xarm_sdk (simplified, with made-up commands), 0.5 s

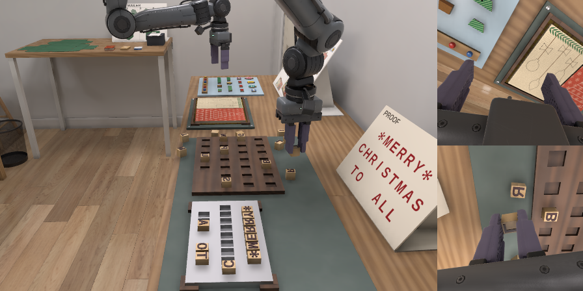R 336 -412 84, 0 0 -100, -98 19 0, 21. L 395 242 148, 0 0 -100, 0 -100 0, 94. Base. Camera -122 -1081 465, 32 84 -43, 93 -36 -1
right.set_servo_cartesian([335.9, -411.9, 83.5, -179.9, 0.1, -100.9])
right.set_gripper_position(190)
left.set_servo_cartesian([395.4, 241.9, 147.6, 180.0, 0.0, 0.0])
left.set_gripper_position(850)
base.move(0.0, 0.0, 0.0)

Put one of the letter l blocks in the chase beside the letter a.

right.set_servo_cartesian([242.1, -450.1, 93.9, -180.0, -0.1, -43.6])
right.set_gripper_position(109)
left.set_servo_cartesian([395.1, 241.7, 147.5, 180.0, 0.0, 0.0])
base.move(0.0, -0.2, 0.0)
